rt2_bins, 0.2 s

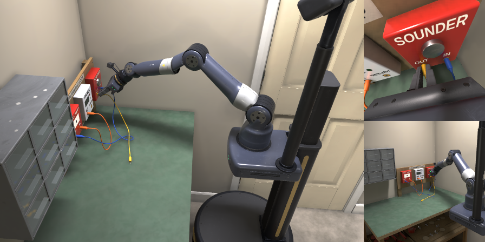R 824 -196 199, 77 0 -64, 0 -100 0, 11. Base. Camera 367 1159 1065, 2 -80 -60, -100 -6 4

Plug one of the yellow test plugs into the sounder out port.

0 128 128 128 128 128 128 255 128 128 128
